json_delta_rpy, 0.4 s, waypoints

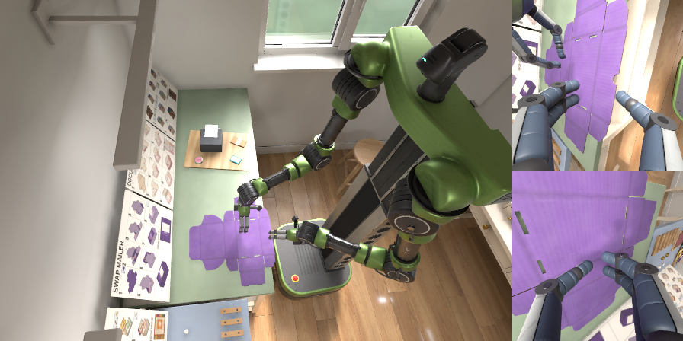R 479 -31 59, 13 57 -81, 0 82 57, 13, tips 0 -16 145, 12 14 147, -12 14 147. L 331 33 64, 65 -32 -70, -73 -1 -68, 52, tips 0 35 145, 12 -34 146, -12 -34 146. Base. Camera 591 453 1387, -15 -51 -85, -98 18 6

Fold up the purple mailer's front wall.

{"right": {"position": {"x": 0.6, "y": 0.8, "z": -23.9}, "rotation": {"roll": 0.0, "pitch": 0.1, "yaw": 0.5}, "thumb": {"thumb_x": 0.0, "thumb_y": -0.4, "thumb_z": 0.9}, "index": {"index_x": 0.0, "index_y": 0.4, "index_z": 0.3}, "middle": {"middle_x": 0.0, "middle_y": 0.4, "middle_z": 0.3}}, "left": {"position": {"x": 1.7, "y": 1.8, "z": -17.2}, "rotation": {"roll": 0.1, "pitch": -0.2, "yaw": -0.3}, "grip": 0.42, "thumb": {"thumb_x": 0.0, "thumb_y": 0.7, "thumb_z": 0.5}, "index": {"index_x": 0.0, "index_y": -0.3, "index_z": 0.1}, "middle": {"middle_x": 0.0, "middle_y": -0.3, "middle_z": 0.1}}, "base": {"forward": 0.1, "left": 0.0, "turn_left": 0.0}}
